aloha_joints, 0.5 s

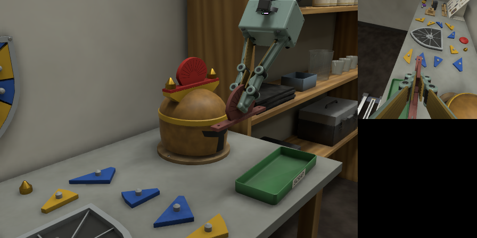R joints -43 42 125 113 28 19, 477 619 212, -1 58 -81, 100 6 3, 7. Torso joints 212. Camera 49 1241 420, 68 -67 -32, -71 -71 -3
[-0.752, 0.730, 2.179, 1.979, 0.494, 0.326, 0.04, 0.212]

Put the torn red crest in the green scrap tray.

[-0.698, 0.868, 2.353, 2.276, 0.654, -0.112, 0.04, 0.212]
